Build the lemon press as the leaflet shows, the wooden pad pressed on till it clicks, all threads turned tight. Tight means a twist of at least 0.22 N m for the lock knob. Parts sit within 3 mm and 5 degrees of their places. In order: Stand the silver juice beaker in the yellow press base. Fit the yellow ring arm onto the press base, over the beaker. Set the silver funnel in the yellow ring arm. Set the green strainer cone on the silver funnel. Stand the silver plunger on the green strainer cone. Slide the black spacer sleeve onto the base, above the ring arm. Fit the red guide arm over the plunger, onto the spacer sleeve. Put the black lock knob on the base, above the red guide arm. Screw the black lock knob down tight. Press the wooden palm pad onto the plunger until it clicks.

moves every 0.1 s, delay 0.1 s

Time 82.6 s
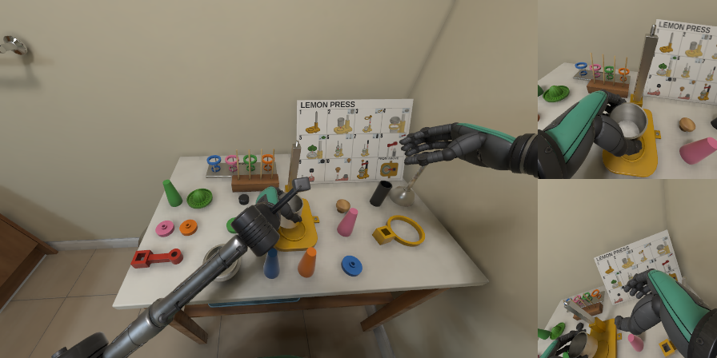C543 R573557336422556529535500594050t515515624i521579625m504579625r488580622l473582609e599594243 L517603335559575529544500410067t516491625i521407627m504412626r488413622l473413610e434602252

L508511497
L502505499
hold
hold
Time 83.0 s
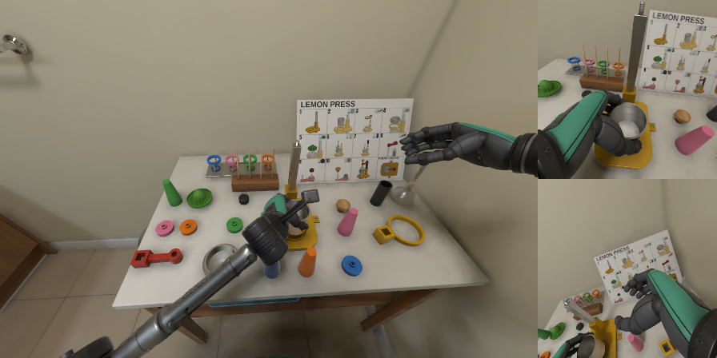C543 R573557336422556529535500594050t515515624i521579625m504579625r488580622l473582609e599594243 L520608334560575528542500409067t516491625i521407627m504412626r488413622l473413610e436603251

hold
L500499500500501500500
Lt499485499
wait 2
L500502500
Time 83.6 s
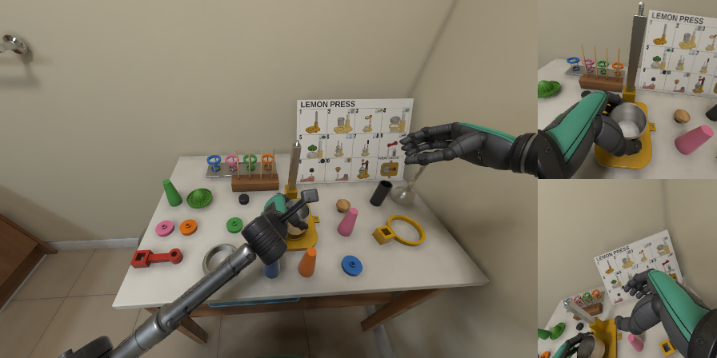C543 R573557336422556529535500594050t515515624i521579625m504579625r488580622l473582609e599594243 L520608334560575528541500409067t515491625i521407627m504412626r488413622l473413610e435603251

L500504500500500501500
L499508500500500502500
L499511501500500502500
L499513501500500502500
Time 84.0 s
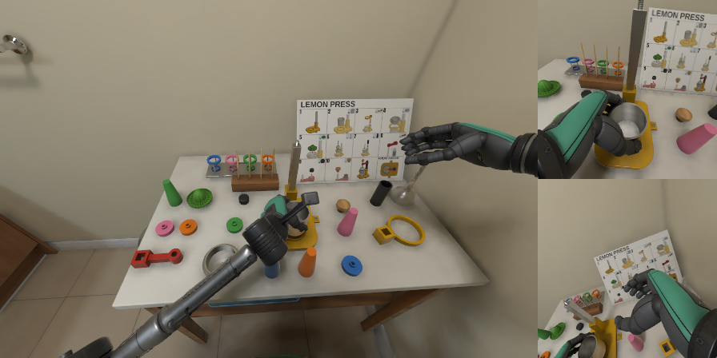C543 R573557336422556529535500594050t515515624i521579625m504579625r488580622l473582609e599594243 L520611334559576527541501409067t515491625i521407627m504412626r488413622l473412610e435603251

L500511500
L500508500
L500505500
hold
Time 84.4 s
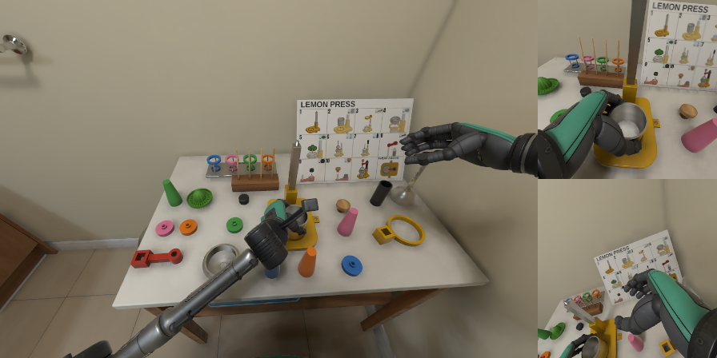C543 R573557336422556529535500594050t515515624i521579625m504579625r488580622l473582609e599594243 L520614334558577528541501409067t515491625i521407627m504412626r488413622l473412610e435603250

hold
Lt499492500m500506499l500499500
Lt499500500i499500500m500501500l500501500
L500500500t500501500i500499500m500499500r500499500l500499500
Lt500501500i500498500m500498500r500498500l500498499
Lt500502500i500497500m500498500r500497500
Lt500502500i500497500m500497500r500496500l500497499
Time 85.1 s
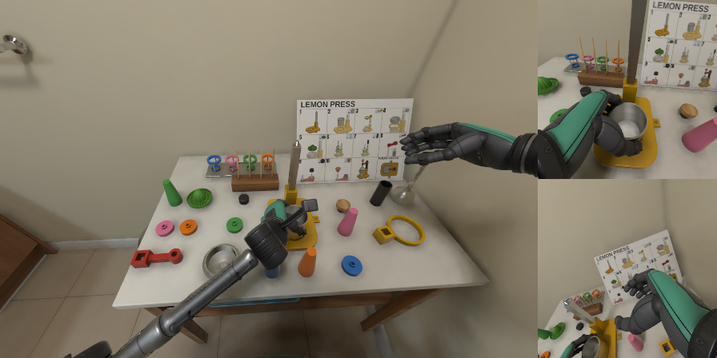C543 R573557336422556529535500594050t515515624i521579625m504579625r488580622l473582609e599594243 L520614334558577528541501409071t516494625i521405627m504410626r488412622l473411609e435603250

Lt500511500i500493499m500492500r500490500l500492497
Li501492498
Li501491497l500494498
Li500495498
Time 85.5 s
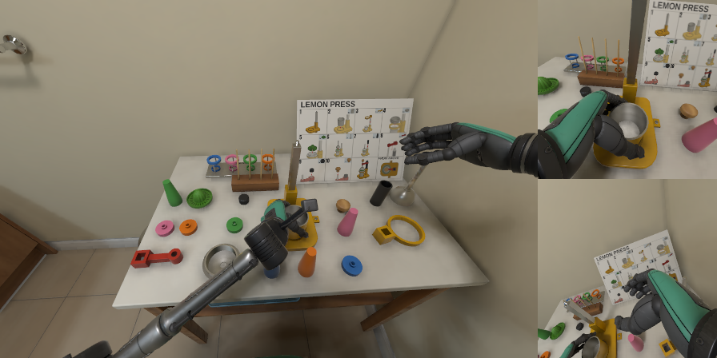C543 R573557336422556529535500594050t515515624i521579625m504579625r488580622l473582609e599594243 L520614334558577528541501409089t515504625i521397625m504403626r488402622l473404606e435603250

Li500499500
Li500503501
Li500503502
Li500504502
